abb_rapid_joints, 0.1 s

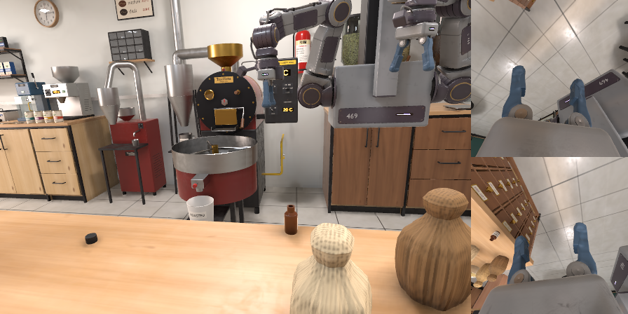R joints 168 -18 -59 121 -48 -60 80, 262 -351 1134, 3 3 -100, -100 8 -3, 72. L joints 160 -9 59 74 73 -79 108, 312 -5 1208, -1 -4 -100, -84 -54 3, 72. Torso joints 472. Base. Camera 1078 -275 1194, -94 -21 -26, -21 98 -6
T_ROB_R: MoveAbsJ [168.4,-18.3,-58.7,121.2,-48.3,-59.9,80.2], vmax, fine, tool0;
T_ROB_R: g_MoveTo 72.0;
T_ROB_L: MoveAbsJ [160.5,-9.1,59.2,73.6,73.5,-78.9,108.3], vmax, fine, tool0;
T_ROB_L: g_MoveTo 72.0;
Set_torso [472.4];
Set_base [0.0,0.0,0.0];

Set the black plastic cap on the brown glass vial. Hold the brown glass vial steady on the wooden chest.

! wait
